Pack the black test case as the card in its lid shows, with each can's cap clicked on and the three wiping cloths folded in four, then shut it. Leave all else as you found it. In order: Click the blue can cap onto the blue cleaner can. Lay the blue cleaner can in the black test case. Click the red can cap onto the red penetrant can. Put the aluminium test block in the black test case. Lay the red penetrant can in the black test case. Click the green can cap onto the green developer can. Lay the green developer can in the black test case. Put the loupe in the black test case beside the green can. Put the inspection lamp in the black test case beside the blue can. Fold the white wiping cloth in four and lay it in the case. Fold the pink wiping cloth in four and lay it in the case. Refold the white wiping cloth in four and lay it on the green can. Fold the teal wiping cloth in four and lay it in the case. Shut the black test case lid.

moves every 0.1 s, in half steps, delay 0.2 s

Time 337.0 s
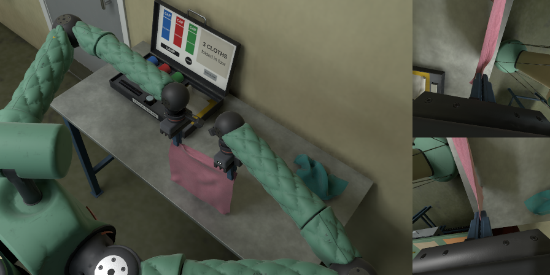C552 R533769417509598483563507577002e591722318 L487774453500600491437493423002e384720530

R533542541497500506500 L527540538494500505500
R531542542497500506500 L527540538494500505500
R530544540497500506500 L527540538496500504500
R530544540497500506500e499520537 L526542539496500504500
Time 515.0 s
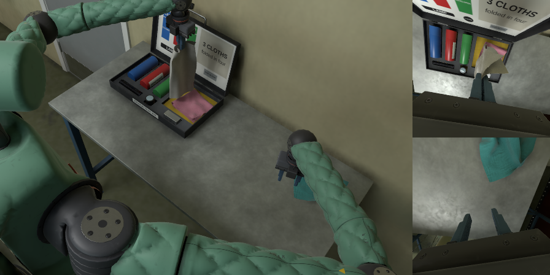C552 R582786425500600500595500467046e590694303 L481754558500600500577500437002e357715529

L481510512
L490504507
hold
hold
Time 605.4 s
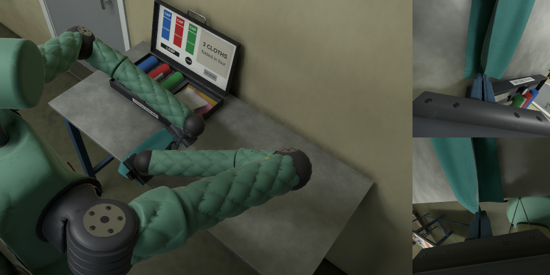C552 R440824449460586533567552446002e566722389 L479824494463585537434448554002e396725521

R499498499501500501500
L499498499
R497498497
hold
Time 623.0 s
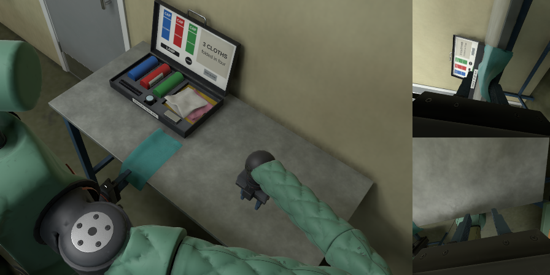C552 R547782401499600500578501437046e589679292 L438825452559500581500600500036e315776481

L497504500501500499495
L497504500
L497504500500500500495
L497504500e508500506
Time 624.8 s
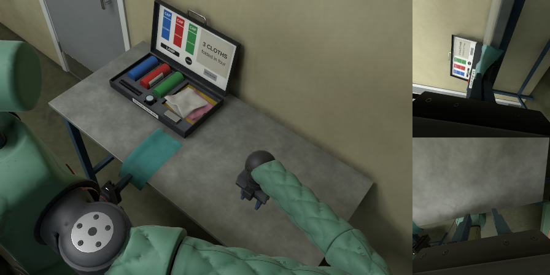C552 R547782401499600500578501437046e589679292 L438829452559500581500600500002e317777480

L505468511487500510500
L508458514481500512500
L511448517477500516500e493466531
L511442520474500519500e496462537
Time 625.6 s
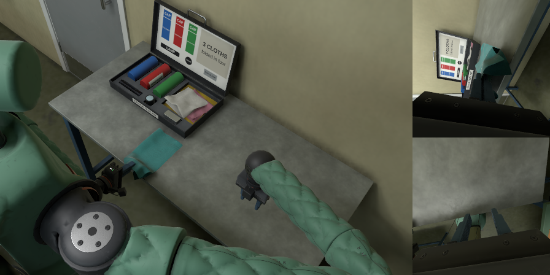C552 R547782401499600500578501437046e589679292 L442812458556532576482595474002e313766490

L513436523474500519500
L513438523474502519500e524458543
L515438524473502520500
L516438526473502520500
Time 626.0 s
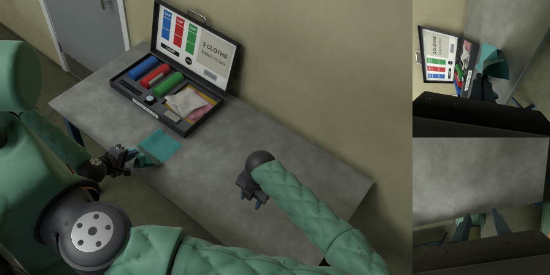C552 R547782401499600500578501437046e589679292 L445800463550553568468585457002e315758498

L516436526473502520500
L518436525473502520500
L518436525473502520500
L515438524473502520500
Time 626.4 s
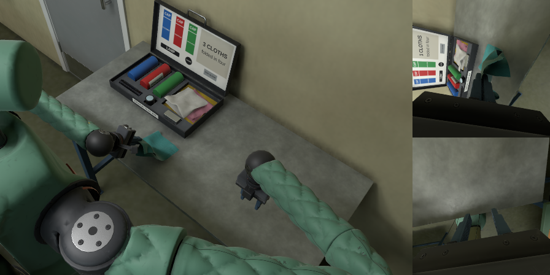C552 R547782401499600500578501437046e589679292 L449787469542572555456569443002e321750506

L515436524473502520500
L515436524474502519500e541456535
L515438524474502519500
L515438524473502520500
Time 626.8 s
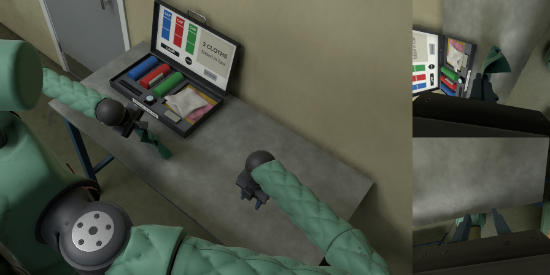C552 R547782401499600500578501437046e589679292 L453774474531587539446549432002e328741514

L519440526473502520500
L523444528475504520500
L527448532481514518500
L529452533490524512500
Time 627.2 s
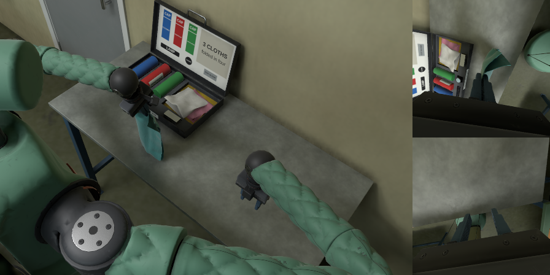C552 R547782401499600500578501437046e589679291 L458761480518596521439527425002e337734519

L530458538493530510500
L531460539494532508500
L534464539494532508500e540464520
L536466541494530508500e542444524
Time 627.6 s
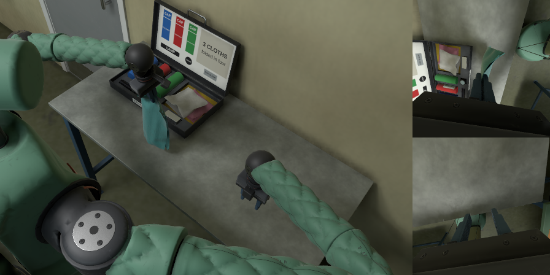C552 R547782401499600500578501437046e589679291 L465752487510599510425515436002e345728523

L537466542494530508500e540446522
L538468544494532508500
L537476542494532508500e548468513
L537478542496532507500e545450515
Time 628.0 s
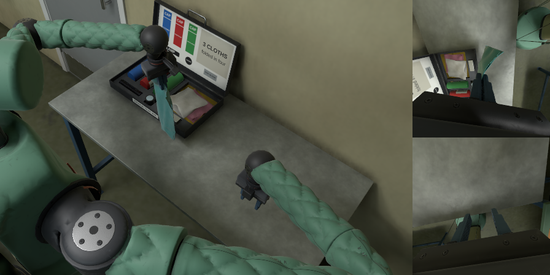C552 R547782401499600500578501437046e589679291 L473745496506600504412507454002e353718527

L534484542497532506500e542454513
L533488541498532504500
L531494536500532500500
L530498535501534499500
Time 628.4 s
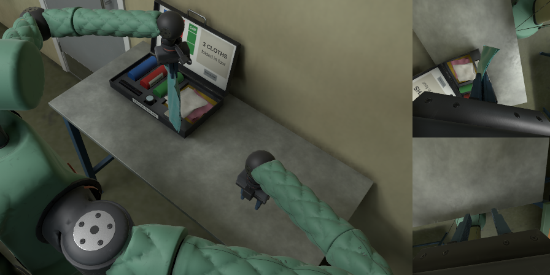C552 R547782401499600500578501437046e589679291 L482742505500600500403500476002e360709530

L529502533501534499500
L532504533500534500500
L533504535500532500500
L533506538501532499500
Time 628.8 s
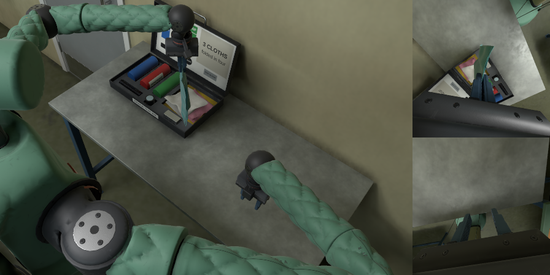C552 R547782401499600500578501437046e589679291 L489742513500600500400500500002e366708530

L531508536501532499500
L530508535501534499500
L530506535500534500500
L531508536500532500500
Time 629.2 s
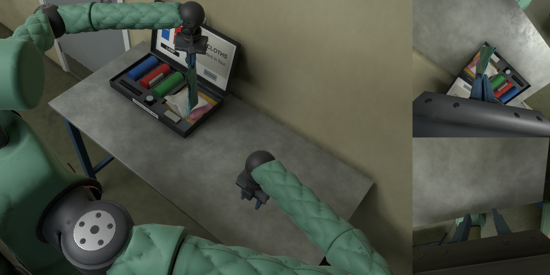C552 R547782401499600500578501437046e589679291 L497744520500600500403500524002e372708530

L533508535501532499500
L530506535501532499500
L529504531501530499500
L525504529501526499500
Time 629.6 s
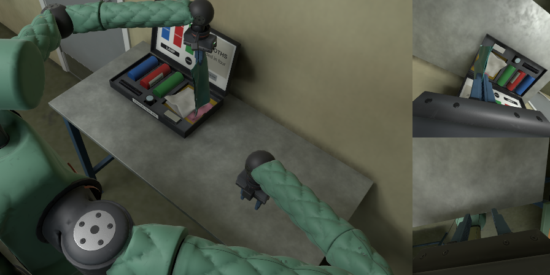C552 R547782401499600500578501437046e589679291 L504746528500600500412500547002e378707529

L516504520500520500500
L510502513499514499500
L504500507
L498498504501502499500
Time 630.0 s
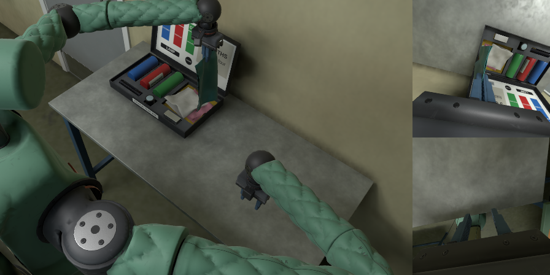C552 R547782401499600500578501437046e589679291 L509748533500600500421500562002e383706529

hold
L496496498
hold
hold
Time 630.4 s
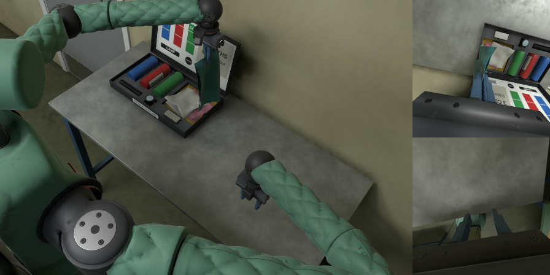C552 R547782401499600500578501437046e589679291 L510748534500600500422500563002e383706529

hold
L496496498
hold
hold
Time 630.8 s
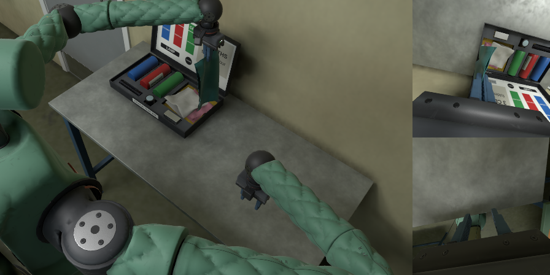C552 R547782401499600500578501437046e589679291 L510748534500600500422500563002e383706529

hold
L496498498
hold
hold
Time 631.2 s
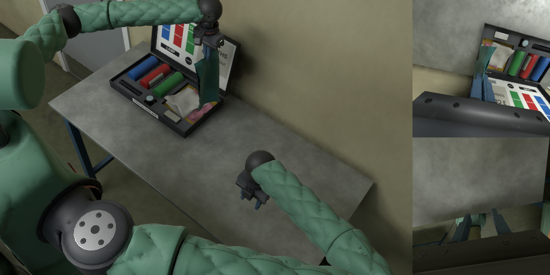C552 R547782401499600500578501437046e589679291 L510748534501600500422500563002e383706529

hold
hold
hold
hold
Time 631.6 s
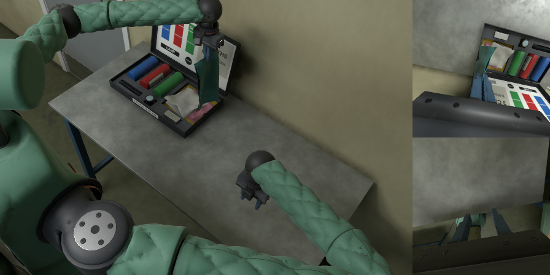C552 R547782401499600500578501437046e589679291 L510748534500600500422500563002e383706529

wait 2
L496502501
L491508503
L489518505e509508497
L487524507e506508497
L486528508
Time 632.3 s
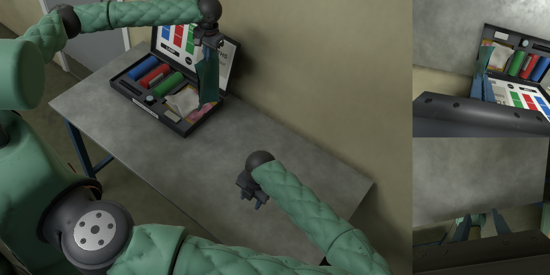C552 R547782401499600500578501437046e589679291 L509749534500600500422500563002e382707529

L481530509
L478532512
L477530516
L474528519497500500500
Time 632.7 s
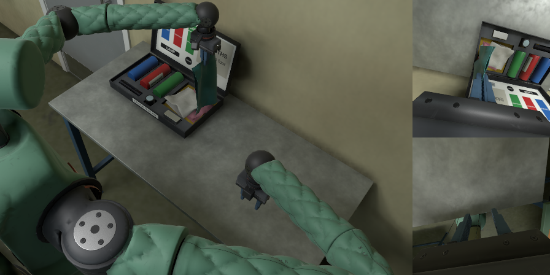C552 R547782401499600500578501437046e589679291 L506756536500600500422500563002e378709529

L471524519497500497500
L471520519497500494500
L470518520496500496500
L470520520496500496500
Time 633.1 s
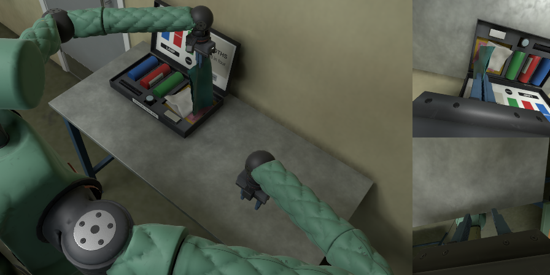C552 R547782401499600500578501437046e589679291 L502762540502600499422502563002e373712529

L474522519
L473526520
L474526519
L473528518
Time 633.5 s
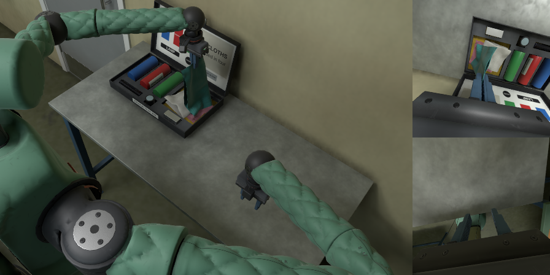C552 R547782401499600500578501437046e589679291 L496767545504600496422505563002e367715528

L474528516
L474526516
L473528518
L474528519
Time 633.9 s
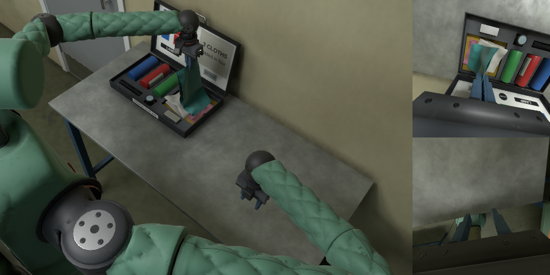C552 R547782401499600500578501437046e589679291 L491774549504600497422505563002e363717528

L474528519e499506499
L474526519
L474526519
L473528518
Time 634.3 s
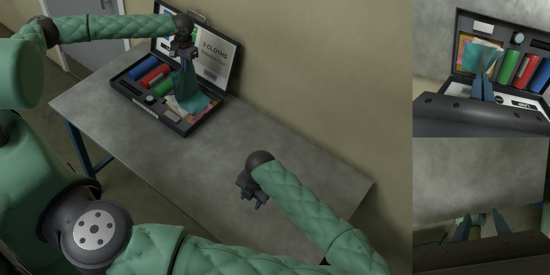C552 R547782401499600500578501437046e589679291 L486780553504600496422505563002e359718528

L474528516
L476524515
L480520514
L486514511
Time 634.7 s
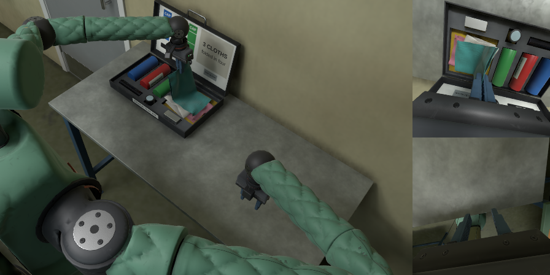C552 R547782401499600500578501437046e589679291 L481786557504600496423505563002e356720527

L488510508
L491504503
hold
hold
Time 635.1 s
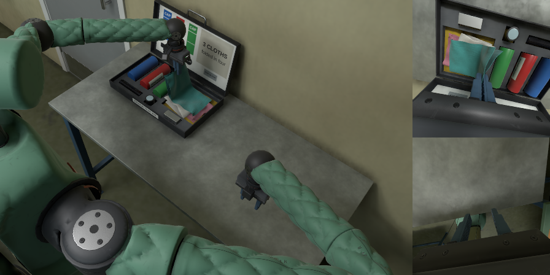C552 R547782401499600500578501437046e589679291 L479790559504600496422505563002e354721527

hold
hold
hold
hold
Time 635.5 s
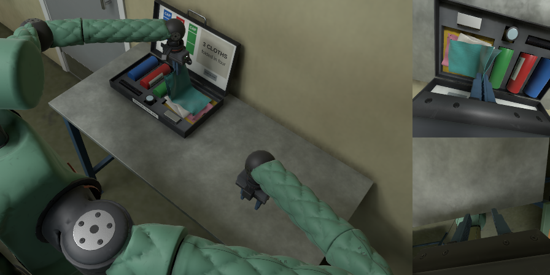C552 R547782401499600500578501437046e589679291 L479790559504600497422505563002e354721527

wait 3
L499502499
L501508499501500501500
L504514496504500504500
L507518493505502506500
L513520490508502509500
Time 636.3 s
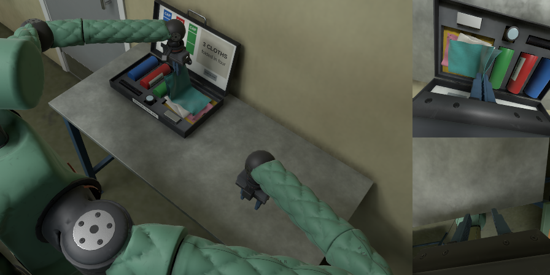C552 R547782401499600500578501437046e589679291 L479791559503600497422504563002e356721526

L516520488510500510500
L517520486511500514500
L517520486512500516500
L517516486512500513500
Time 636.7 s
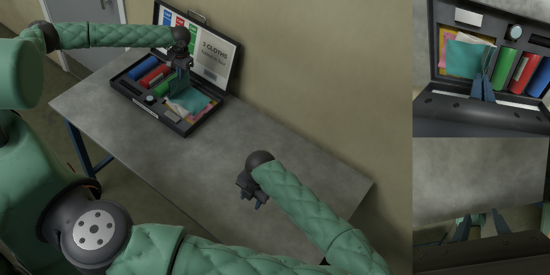C552 R547782401499600500578501437046e589679291 L482796557496600503423495563002e363723526

L517518484512500513500
L515516486511500514500
L516518485512500516500
L516516488514500515500
